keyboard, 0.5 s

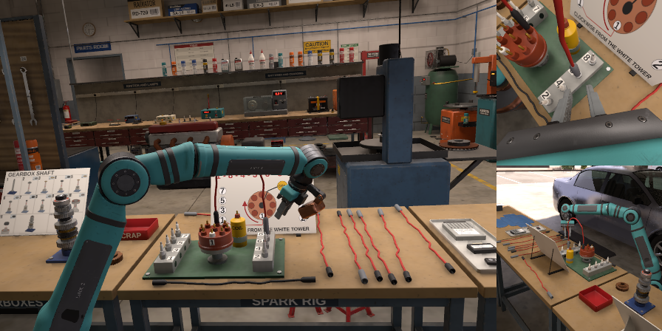R 80 446 1201, -43 84 32, 60 0 80, 27. Base. Camera 598, -2 22 97, 100 7 0

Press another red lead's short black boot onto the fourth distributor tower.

> d28 f14 s23 k12 e12 l12 z11
